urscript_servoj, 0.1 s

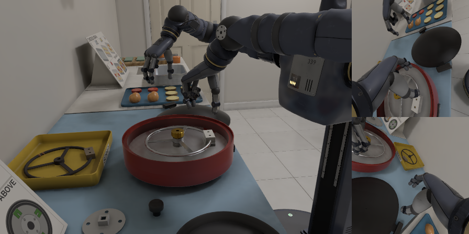R joints 108 64 -88 114 -92 71 -151, 515 -230 158, 0 0 -100, 92 40 0, 68, tips 15 5 125, 23 88 126, 6 89 125, -10 40 66, -21 39 60. L joints 113 37 -99 113 101 -52 12, 463 19 126, 0 1 -100, -43 90 1, 69, tips 15 -5 124, 24 -89 126, 6 -88 126, -10 -40 66, -21 -39 59. Torso joints 563. Base. Camera 735 685 376, -26 -89 -36, -95 30 -4
servoj([1.8899, 1.1108, -1.5319, 1.9870, -1.6133, 1.2361, -2.6281]) # right
rq_move(74) # right
set_thumb([0.015, 0.005, 0.125]) # right
set_index([0.023, 0.088, 0.126]) # right
set_middle([0.006, 0.089, 0.125]) # right
set_ring([-0.010, 0.040, 0.066]) # right
set_little([-0.021, 0.039, 0.060]) # right
servoj([1.9665, 0.6499, -1.7226, 1.9650, 1.7643, -0.9105, 0.2085]) # left
rq_move(72) # left
set_thumb([0.015, -0.005, 0.124]) # left
set_index([0.024, -0.089, 0.126]) # left
set_middle([0.006, -0.088, 0.126]) # left
set_ring([-0.010, -0.040, 0.066]) # left
set_little([-0.021, -0.039, 0.059]) # left
set_torso([0.563])
set_base([0.000, 0.000, 0.0000])

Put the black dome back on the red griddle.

servoj([1.8817, 1.2193, -1.5290, 2.0398, -1.6096, 1.2368, -2.6611]) # right
rq_move(73) # right
set_thumb([0.015, 0.006, 0.125]) # right
set_index([0.023, 0.089, 0.126]) # right
set_middle([0.006, 0.089, 0.126]) # right
servoj([2.0914, 0.5809, -1.7939, 2.1203, 1.5330, -0.9147, 0.7916]) # left
set_thumb([0.016, -0.005, 0.125]) # left
set_middle([0.006, -0.089, 0.125]) # left
set_base([0.000, 0.000, 0.0001])
